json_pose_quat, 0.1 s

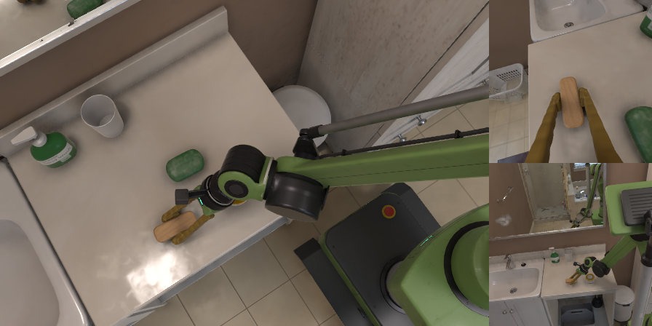R 483 531 27, 7 64 -76, 100 -9 1, 35. Camera 300 467 1025, 22 -14 -97, -54 -84 0
{"arm": {"position": [0.483, 0.531, 0.027], "rotation": [0.229, -0.694, -0.633, -0.256], "gripper": 0.035}}

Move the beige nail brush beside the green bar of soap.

{"arm": {"position": [0.483, 0.530, 0.024], "rotation": [0.229, -0.694, -0.634, -0.254], "gripper": 0.062}}
